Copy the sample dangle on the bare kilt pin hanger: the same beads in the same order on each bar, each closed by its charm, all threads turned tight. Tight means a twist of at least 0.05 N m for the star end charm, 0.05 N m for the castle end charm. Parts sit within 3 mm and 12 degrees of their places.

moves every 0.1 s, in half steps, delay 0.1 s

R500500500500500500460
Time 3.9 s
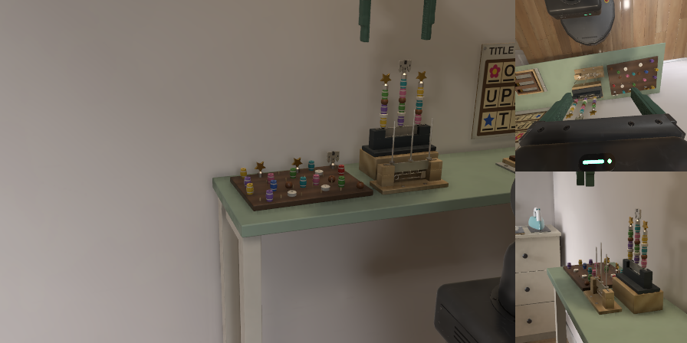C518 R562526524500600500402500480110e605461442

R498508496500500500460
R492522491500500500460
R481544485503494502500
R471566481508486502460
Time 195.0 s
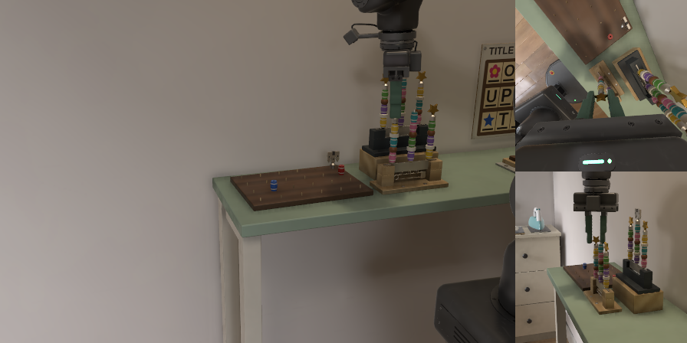C518 R566563531504600498533500594024e596463455

R501498498500562500500
R500500500500522500500
hold
hold
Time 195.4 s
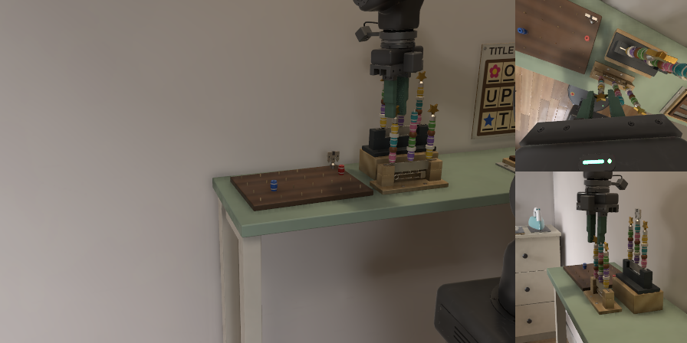C518 R566563531503600497574500568034e596463456

hold
R501498498500492500500
R501498498500452500500
R501500498502412501500
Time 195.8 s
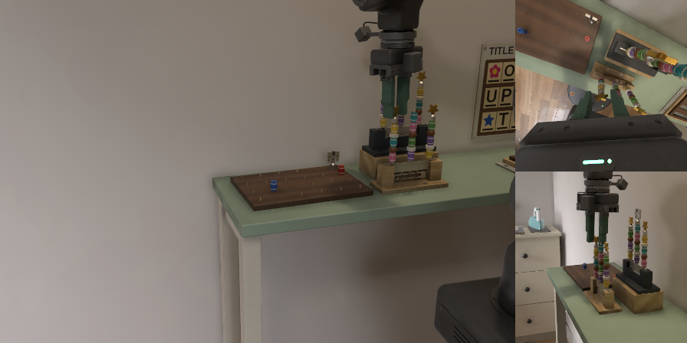C518 R566563531503600497572500569034e596463456

R503500499501396503500
R503498499501392503500
R500498500501392503500
R500498500501392503500
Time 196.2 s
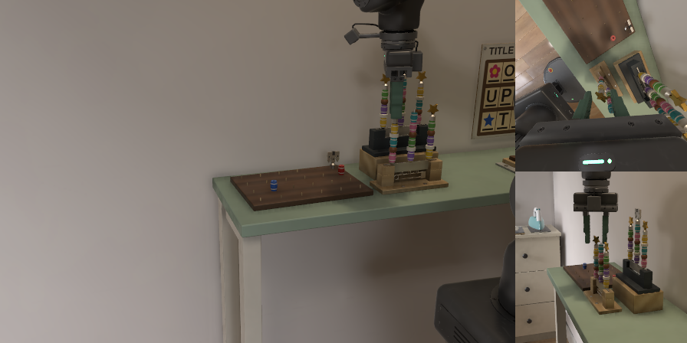C518 R566563531503600500506500600034e597463455

R500498500499392502500
R501500498499392502500
R501500498499392502500
R503498499497392501500
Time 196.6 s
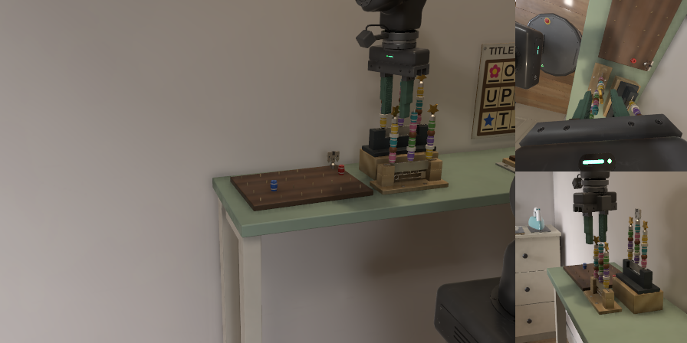C518 R566563531501600501431500572034e597463454

R500498500497390501500
R500500500500390500500
R501500498500392500500
R501500498500392500500
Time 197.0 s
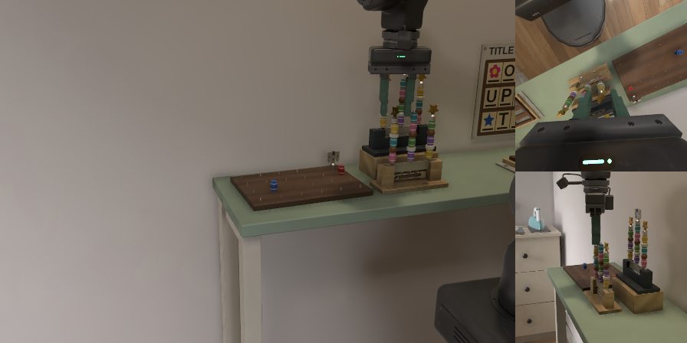C518 R566563531500600500400500497034e597463454

R500500500500392500500
R500498500500392500500
R501498498500392500500
R501500498500392500500
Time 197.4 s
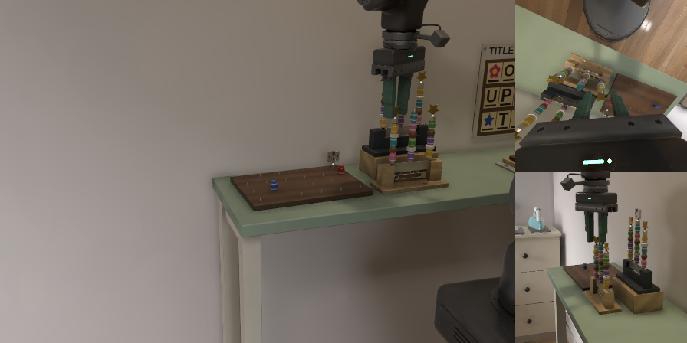C518 R566563531500600500435500424034e597463454

R501500498500392500500
R500500500500400500466
R500498500500438500500
R501498498500478500500
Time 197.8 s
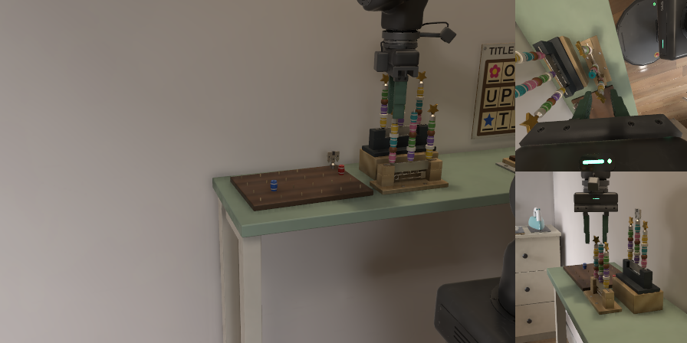C518 R566563531500600500509500400034e597463454

hold
hold
hold
hold
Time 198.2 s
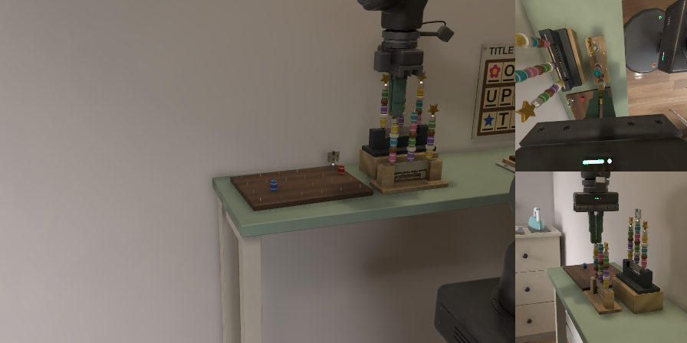C518 R566563531500600500519500402004e597463454

hold
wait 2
R500500500500546500500
R500500500500592500500
R501500498500606500500
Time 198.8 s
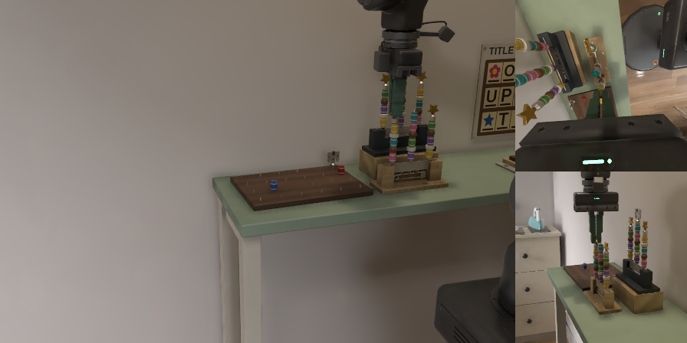C518 R566563531500600500504500400004e597463454

R501500498500606500500
R501500498500606500500
R501500498500606500500
R501500498500608500500
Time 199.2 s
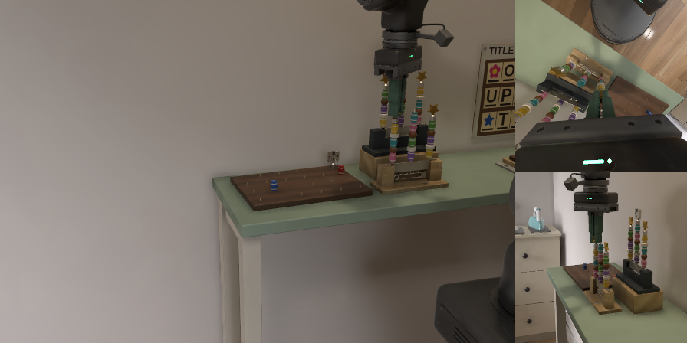C518 R566563531500600500431500428004e598463454

R502500501500608500500
R502500501500606500500
R501500498500606500500
R501500498500608500500
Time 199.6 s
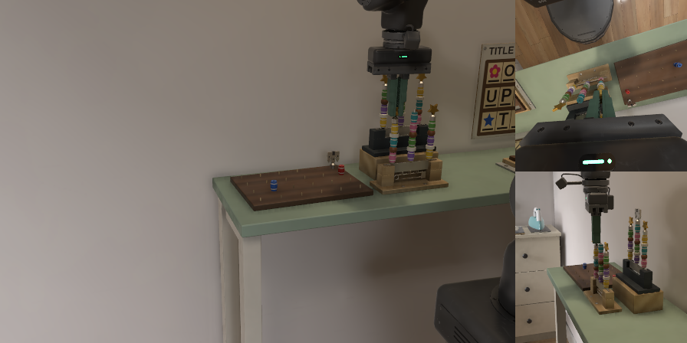C518 R566563531500600500400500502004e597463454

R501500498500608500500
R501500498500606500500
R501500498500606500500
R500500500500608500500
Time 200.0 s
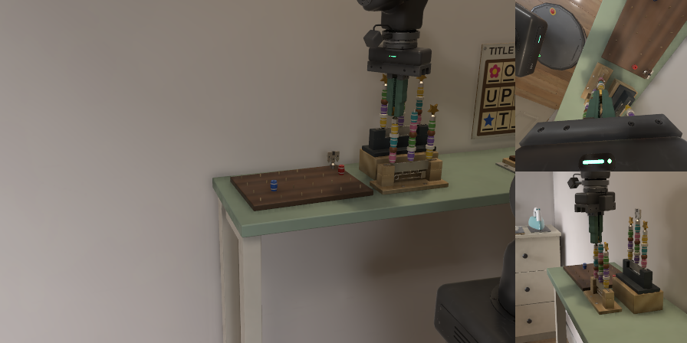C518 R566563531500600500433500574004e597463454

R500500500500608500500
R501500498500608500500
R501500498500606500500
R501500498500606500500
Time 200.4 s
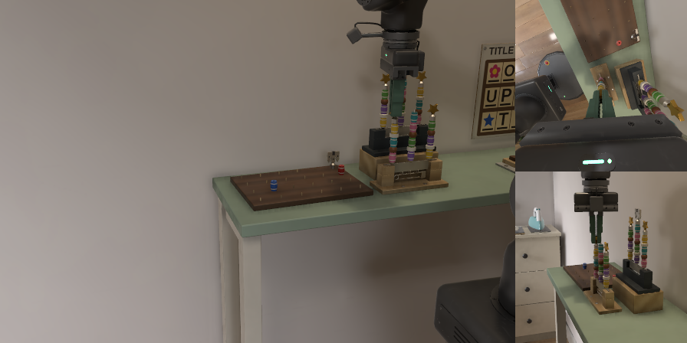C518 R566563531500600500509500600004e597463454

R501500498500600500530
R501500498500562500500
hold
hold
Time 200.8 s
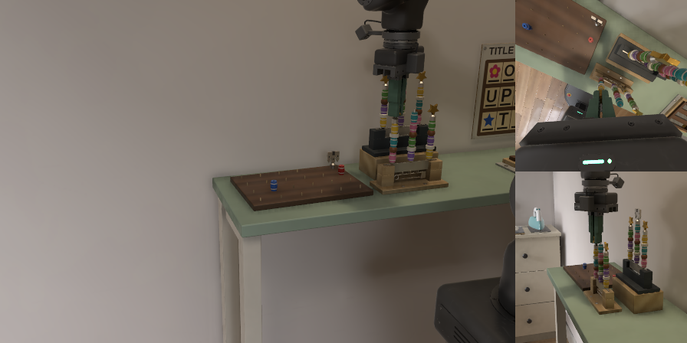C518 R566563531500600500569500572005e598463454

R500498500500500500500
hold
R500500500500492500500
R501500498500452500500
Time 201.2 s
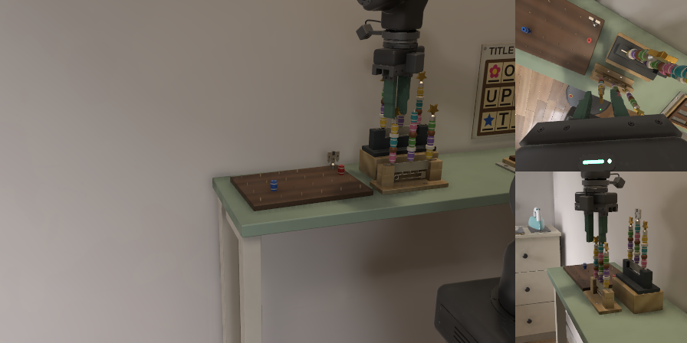C518 R566563531500600500570500571034e597463454

R501498498500408500500
R503498499500388500500
R502500501500386500500
R500500500500386500500
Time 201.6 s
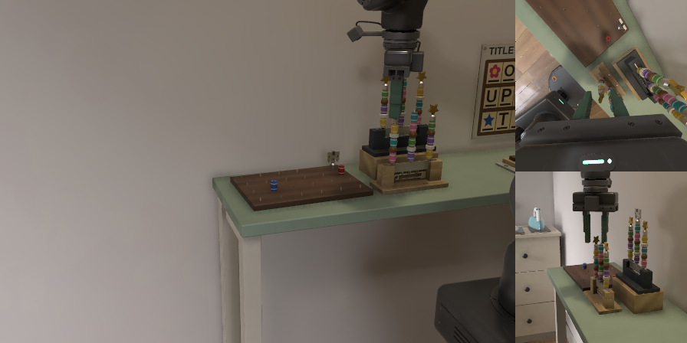C518 R566563530500600500519500598034e597463454

R500500500500384500500
R501498498500384500500
R501498498500386500500
R501500498500386500500
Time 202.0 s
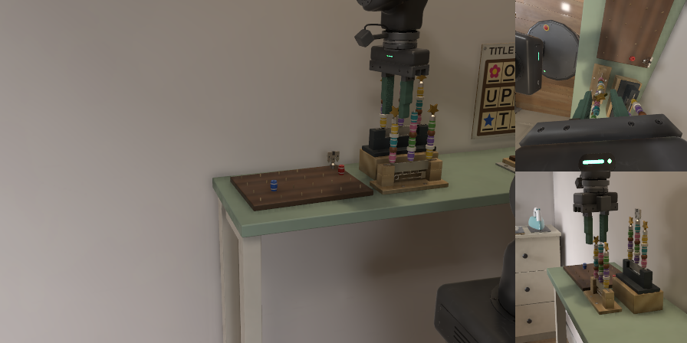C518 R566563531500600500436500577034e597463454

R501500498500384500500
R500500500500384500500
R500500500500386500500
R501500498500386500500
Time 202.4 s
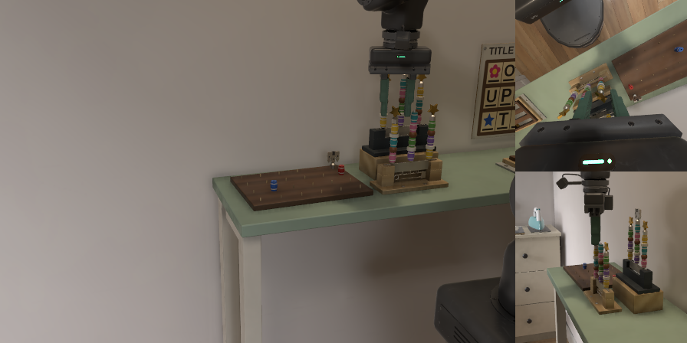C518 R566563531500600500400500500034e597463454

R503498499500384500500
R503498499500384500500
R500500500500386500500
R500500500500386500500
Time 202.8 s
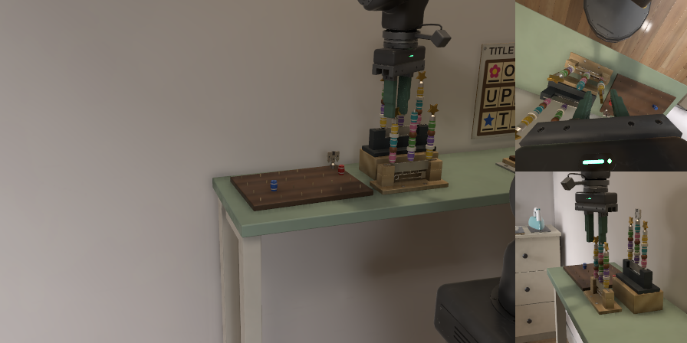C518 R566563531500600500436500423034e598463454

R501500498500384500500
R501498498500384500500
R501498498500386500500
R500500500502386501500
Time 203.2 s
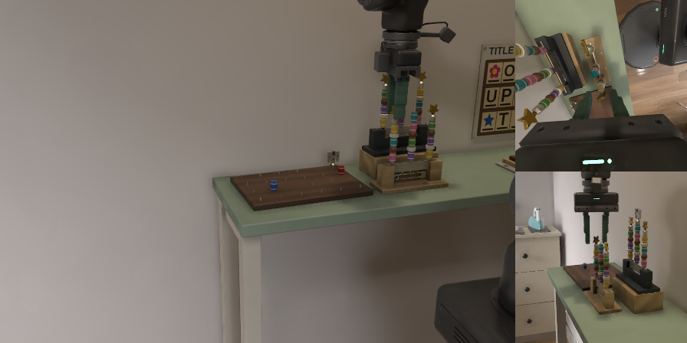C518 R566563531500600500519500402034e597463454

R500500500502386501500
R501498498500386500500
R501498498500384500500
R500500500500384500500
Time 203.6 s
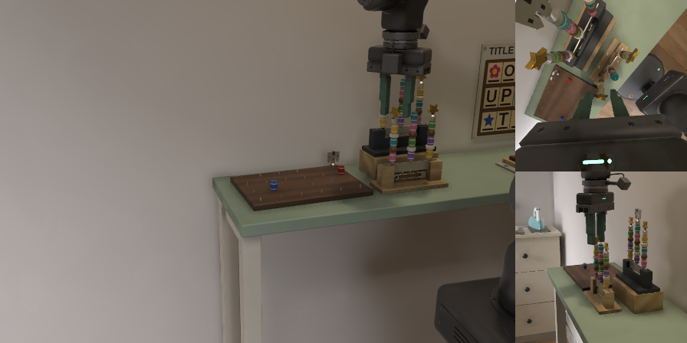C518 R566563531500600500587500452034e597463454

R500500500500394500466
R501500498500434500500
hold
hold
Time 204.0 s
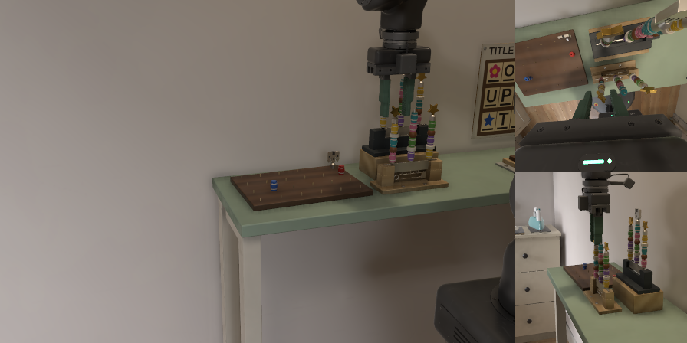C518 R566563530500600500597500523021e597463454

hold
hold
hold
hold
R502498501500548500500
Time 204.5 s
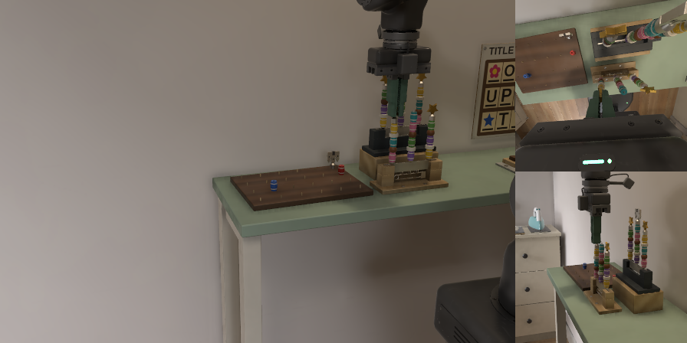C518 R566563530500600500597500523004e597463454

R500498500500596500500
R500500500500612500500
R501500498502614501500
R503500499500616500500
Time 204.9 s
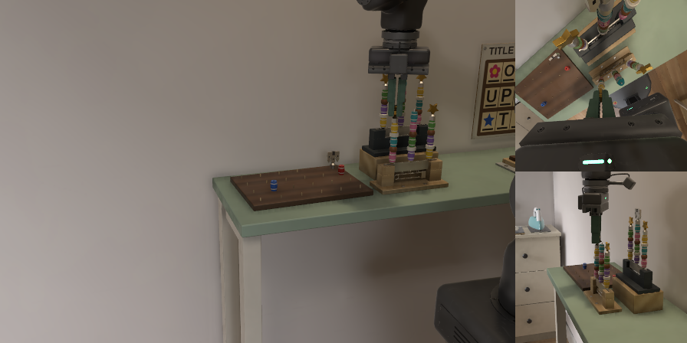C518 R566563531500600500590500456004e597463454

R503500499500616500500
R503500499500614500500
R503500499500614500500
R503502499500616500500
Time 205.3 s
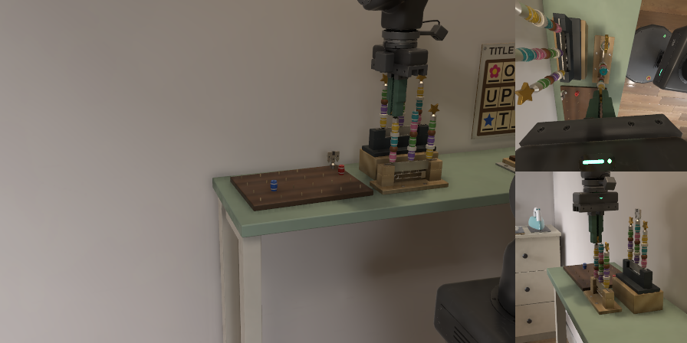C518 R566562531499600500523501403004e598462454

R503502499498616499500
R503500499498614499500
R503500499498614499500
R501500498500614500500
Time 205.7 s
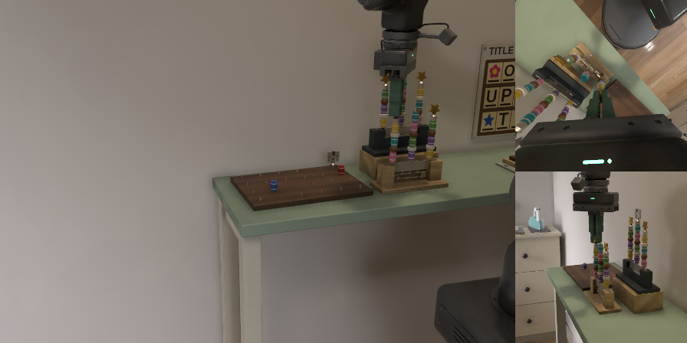C518 R566563531500600500449500414004e598463454

R501500498498614499500
R501500498498616499500
R502498497498616499500
R502498497500614500500
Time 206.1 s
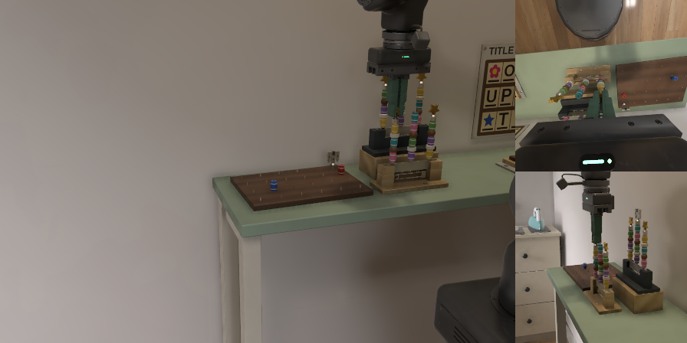C518 R566563531500600500401500485004e597463454

R501498498500614500500
R501498498499614502500
R501498498499616502500
R499498497500616500500
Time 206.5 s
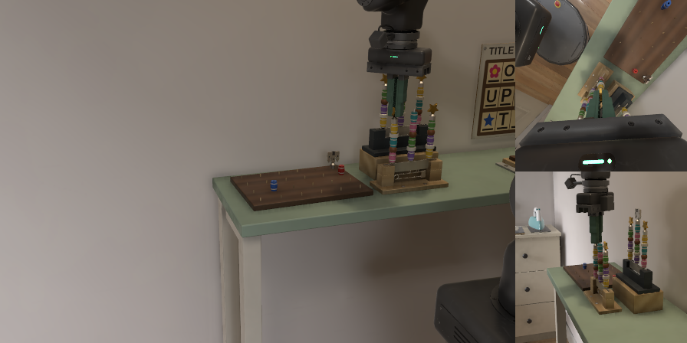C518 R567563531500600500433500574004e598463454

R498498499500614500500
R500498500500614500500
R500498500499616502500
R501498498500616500500
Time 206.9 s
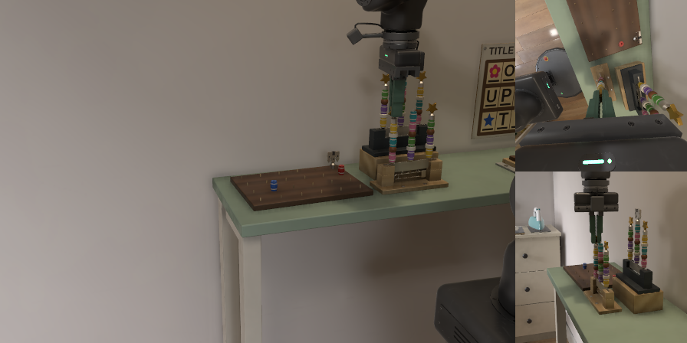C518 R566563531501600500503500600004e597463454

R501498498502606501530
R501498498502566501500
hold
hold
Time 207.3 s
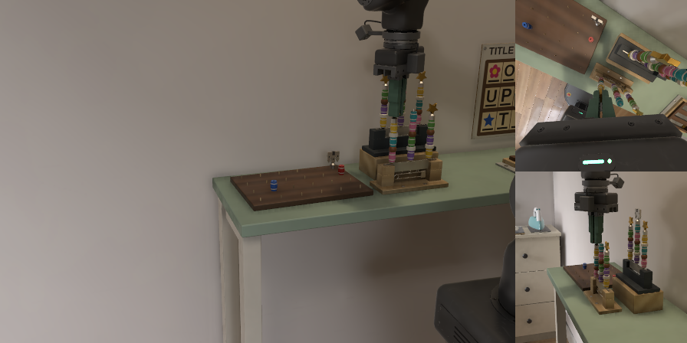C518 R566563531500600500570500572004e598463454

hold
R500500500500500500500
R500500500500492500500
R501500498500452500500
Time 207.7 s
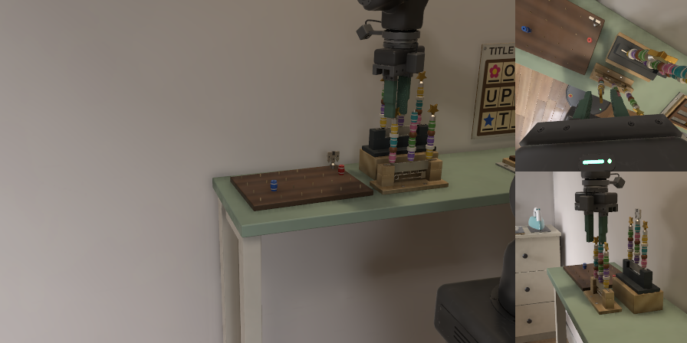C518 R566563531500600500569500572034e597463454

R501500498500408500500
R501498498500388500500
R500498500500384500500
R500500500500384500500
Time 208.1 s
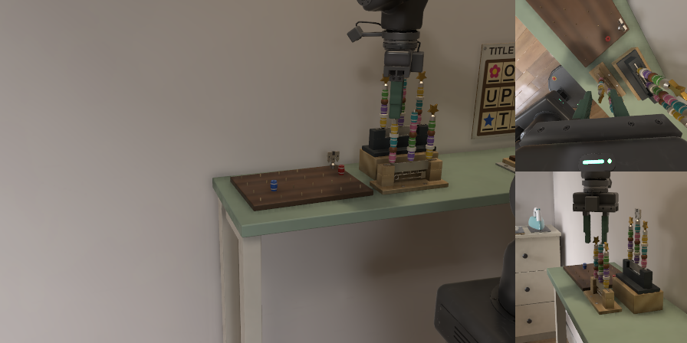C518 R566563531500600500519500598034e597463454

R501500498500386500500
R501500498500386500500
R501498498500386500500
R503500499500384500500
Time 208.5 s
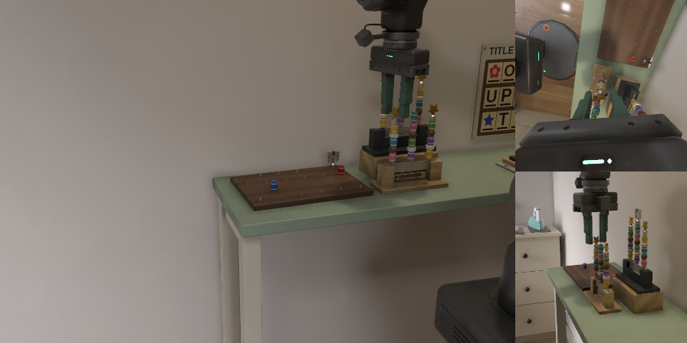C518 R566563531500600500428500569034e597463454

R502500501500384500500
R500500500500386500500
R501498498500386500500
R501498498500386500500
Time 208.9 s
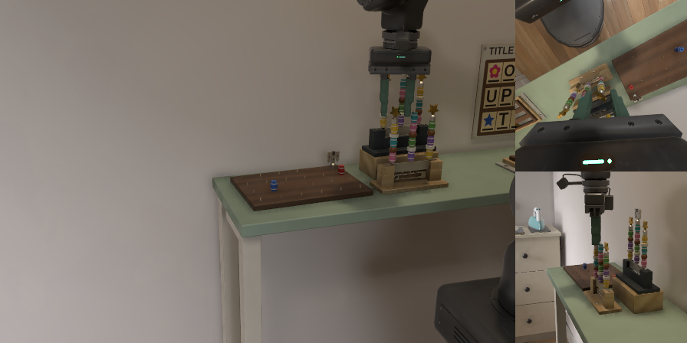C518 R566563531500600500400500500034e597463454

R501500498500384500500
R500500500500384500500
R500500500500386500500
R501500498500386500500
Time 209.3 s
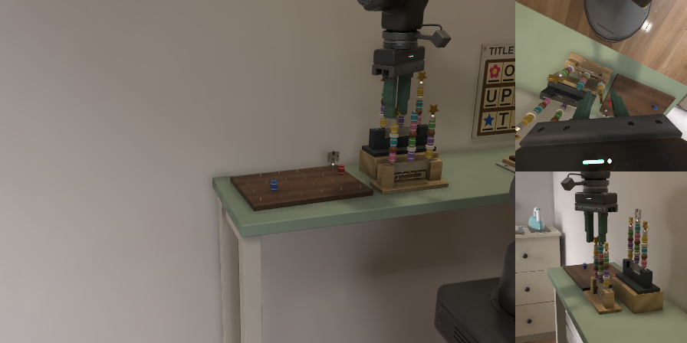C518 R566563531500600500437500423034e597463454

R501498498500386500500
R501498498500384500500
R500500500500384500500
R500500500500386500500
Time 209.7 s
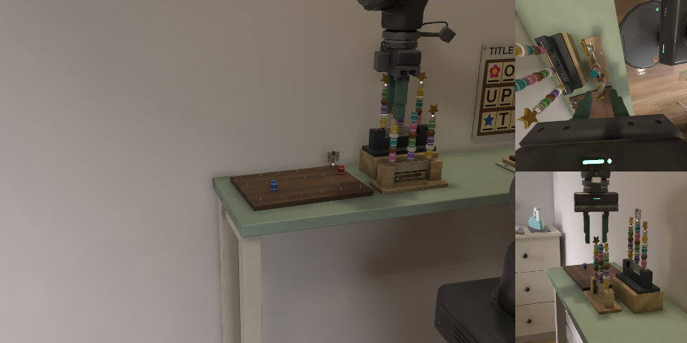C518 R566563530500600500519500402034e597463454

R503498499502386501500
R503498499502384501500
R501500498500384500500
R500500500500386500500
